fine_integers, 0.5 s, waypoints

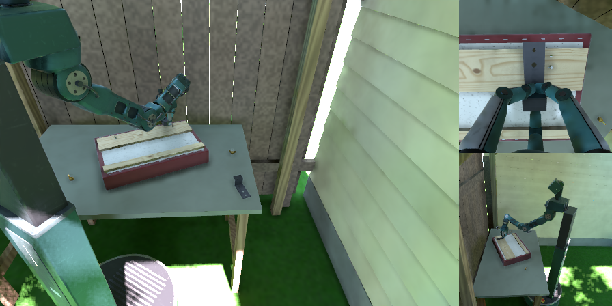R 585 104 142, 10 13 -99, 42 -90 -8, 0, tips 0 -7 151, 5 3 153, -9 5 152. Base. Camera -319 -678 819, 73 35 -59, 46 -89 5
58500,10385,14217,-29595,-6441,-1962,0,0,-656,15122,502,290,15262,-934,539,15177,0,0,0

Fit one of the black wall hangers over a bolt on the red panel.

59583,9126,14148,-29585,-6434,-1971,2058,0,1237,13922,-2128,-1270,13038,1640,-888,13263,2,0,3
